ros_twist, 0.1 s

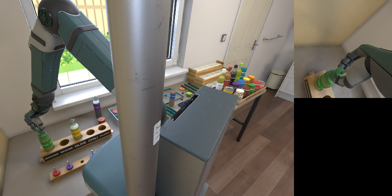R 598 170 990, 0 0 -100, 96 27 0, 23, tips 15 27 125, 22 64 126, 4 66 125. Base. Camera -153 281 1518, 51 -68 -53, -79 -61 2

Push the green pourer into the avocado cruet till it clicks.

twist: {linear: {x: 0.001, y: 0.000, z: -0.033}, angular: {x: 0.00, y: 0.00, z: 0.00}}
gripper: {position: 0.008}
thumb: {thumb_x: 0.010, thumb_y: 0.065, thumb_z: -0.040}
index: {index_x: -0.004, index_y: -0.046, index_z: -0.025}
middle: {middle_x: 0.001, middle_y: -0.025, middle_z: -0.010}
cmd_vel: {linear: {x: 0.000, y: 0.000}, angular: {z: 0.00}}
